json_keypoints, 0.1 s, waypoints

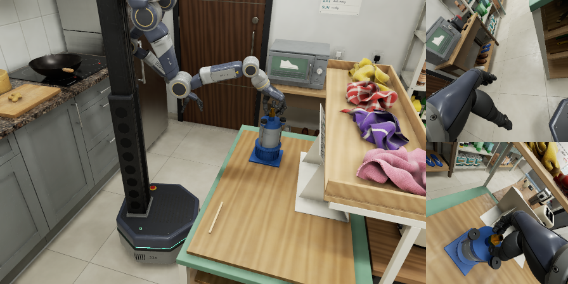R 593 -213 1048, 0 -1 -100, 100 8 0, 30, tips 14 24 125, 24 70 126, 5 69 125, -10 41 58, -22 40 53. L 191 289 797, 0 0 -100, -96 -29 0, 96, tips 15 12 123, 21 -106 124, 4 -106 125, -13 -107 122, -28 -104 102. Base. Camera 369 -1440 1655, -2 85 -53, 100 4 2
{"right": {"points": [593.5, -211.4, 1167.8, 568.3, -214.4, 1047.8, 618.3, -210.7, 1047.7], "thumb": [14.2, 24.1, 124.6], "index": [23.6, 69.9, 125.6], "middle": [5.4, 68.7, 125.2], "ring": [-9.7, 40.6, 58.3], "little": [-21.7, 40.2, 53.0]}, "left": {"points": [191.1, 289.5, 916.7, 135.7, 272.1, 796.7, 246.5, 306.3, 796.6], "thumb": [15.0, 12.0, 123.1], "index": [21.1, -105.7, 124.2], "middle": [4.0, -106.2, 125.3], "ring": [-12.6, -106.9, 121.5], "little": [-28.2, -104.4, 102.2]}, "base": [0.0, 0.0, 0.000]}

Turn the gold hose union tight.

{"right": {"points": [593.5, -212.9, 1166.1, 569.5, -221.3, 1046.2, 617.0, -205.2, 1046.0], "thumb": [15.1, 23.3, 124.6], "index": [23.6, 69.7, 125.6], "middle": [6.3, 69.3, 125.2], "ring": [-9.8, 40.2, 61.7], "little": [-21.1, 39.9, 54.8]}, "left": {"points": [190.8, 288.6, 917.1, 135.0, 272.3, 797.1, 246.4, 304.9, 797.0]}, "base": [0.2, 0.5, -0.001]}
